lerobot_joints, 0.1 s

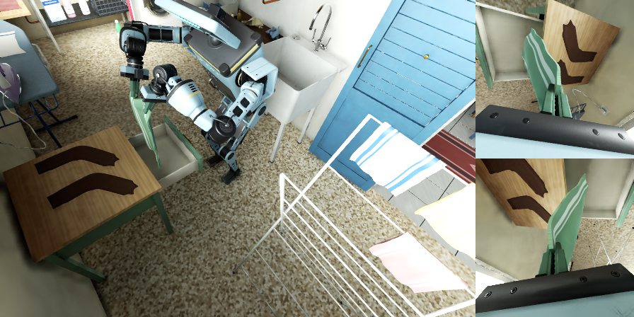R joints 122 34 -75 107 79 -74 -20, 555 -48 1053, 43 41 -80, -88 1 -47, 3. L joints 113 28 -60 106 68 -98 -22, 557 79 1054, 46 -21 -86, 88 0 47, 3. Torso joints 379. Base. Camera 797 888 1806, -43 -40 -81, -77 63 10
{"right_j1.pos": 122.4, "right_j2.pos": 33.6, "right_j3.pos": -74.9, "right_j4.pos": 107.5, "right_j5.pos": 78.8, "right_j6.pos": -73.6, "right_j7.pos": -20.2, "right_grip.pos": 3, "left_j1.pos": 112.7, "left_j2.pos": 27.5, "left_j3.pos": -60.0, "left_j4.pos": 106.4, "left_j5.pos": 68.3, "left_j6.pos": -97.5, "left_j7.pos": -22.5, "left_grip.pos": 3, "t1.pos": 379.0, "forward.pos": 0.0, "left.pos": 0.0, "turn_left.pos": 0.0}

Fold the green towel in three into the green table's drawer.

{"right_j1.pos": 120.8, "right_j2.pos": 32.3, "right_j3.pos": -75.5, "right_j4.pos": 103.3, "right_j5.pos": 80.5, "right_j6.pos": -74.0, "right_j7.pos": -22.6, "right_grip.pos": 0, "left_j1.pos": 111.3, "left_j2.pos": 26.9, "left_j3.pos": -60.7, "left_j4.pos": 102.7, "left_j5.pos": 68.8, "left_j6.pos": -96.6, "left_j7.pos": -24.8, "left_grip.pos": 0, "t1.pos": 378.9, "forward.pos": 0.0, "left.pos": -0.2, "turn_left.pos": 0.0}
